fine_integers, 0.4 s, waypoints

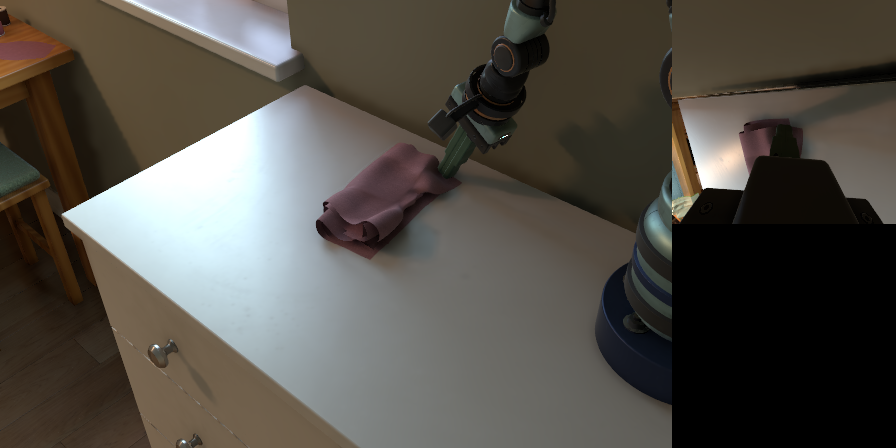R 205 -308 968, 25 -37 -90, -49 75 -45, 0. Camera 334 549 1573, 2 -78 -63, -100 1 -5
20470,-30769,96787,-8440,28107,-6607,0

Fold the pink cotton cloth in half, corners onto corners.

20467,-30671,97989,-8592,28111,-6567,7
